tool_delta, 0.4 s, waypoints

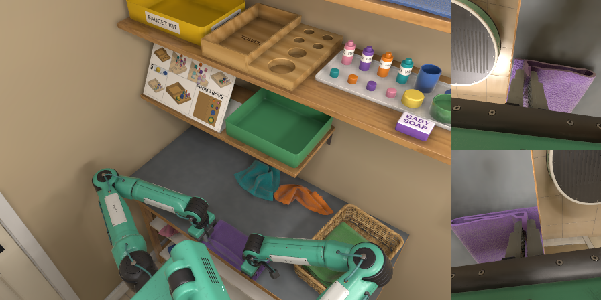R 61 1329 668, -1 99 11, -61 8 -79, 5. L -122 1330 813, 11 99 4, 60 -9 79, 7. Base. Camera 1362, -3 71 70, 100 4 0

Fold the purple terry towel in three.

R498518486488500501545 L500482486512500499543 B500500500
